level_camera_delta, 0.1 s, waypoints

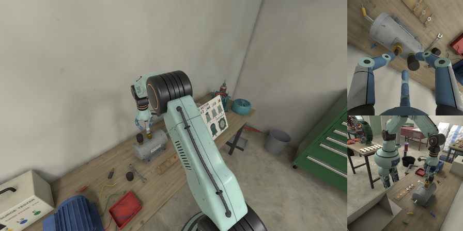R -166 576 604, 0 100 -1, -61 -1 -79, 50, tips 0 -33 147, 29 17 147, -28 16 147. Base. Camera 826, 0 62 78, 100 0 0

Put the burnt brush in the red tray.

R510530520501501500501t500499500i501500500m500500500 B500500500
